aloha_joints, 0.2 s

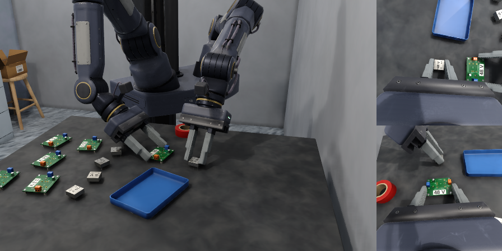R joints 47 31 -12 118 88 49 17, 407 -402 16, 75 32 -58, 40 -92 0, 64. L joints -39 87 19 42 -30 38 -10, 516 -361 22, 21 -50 -84, -92 -39 0, 27. Torso joints 471. Camera 1040 -834 396, -70 60 -38, 65 76 0
[-0.681, 1.512, 0.333, 0.734, -0.525, 0.670, -0.178, 0.24, 0.824, 0.549, -0.218, 2.066, 1.533, 0.863, 0.298, 0.58, 0.471]

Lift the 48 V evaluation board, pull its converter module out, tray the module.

[-0.682, 1.512, 0.333, 0.734, -0.524, 0.669, -0.179, 0.36, 0.824, 0.551, -0.218, 2.065, 1.535, 0.861, 0.297, 0.74, 0.471]
